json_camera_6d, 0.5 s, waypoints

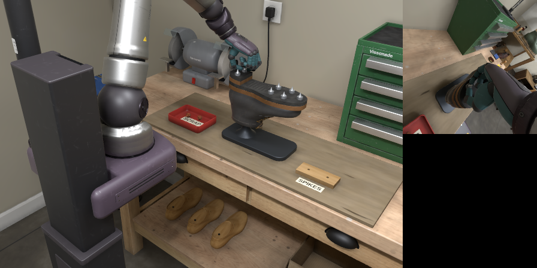R 139 -199 1287, -1 86 51, 98 10 -16, 3, tips 17 34 106, 18 60 108, 7 44 74, -10 40 66, -21 39 59. Base. Camera 727, 1 -86 -51
{"arm": {"position": [0.139, -0.199, 1.287], "rotation": [0.189, -0.499, 0.846, 0.982, 0.103, -0.159], "gripper": 0.003, "thumb": [0.017, 0.034, 0.106], "index": [0.018, 0.060, 0.108], "middle": [0.007, 0.044, 0.074], "ring": [-0.010, 0.040, 0.066], "little": [-0.021, 0.039, 0.059]}, "base": [0.000, 0.000, 0.000]}

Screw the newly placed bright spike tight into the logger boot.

{"arm": {"position": [0.140, -0.198, 1.287], "rotation": [0.189, -0.499, 0.846, 0.982, 0.103, -0.159], "gripper": 0.000, "thumb": [0.019, 0.047, 0.098], "index": [0.021, 0.044, 0.099], "middle": [0.007, 0.044, 0.068], "ring": [-0.010, 0.040, 0.060], "little": [-0.020, 0.040, 0.054]}, "base": [0.000, 0.000, 0.000]}
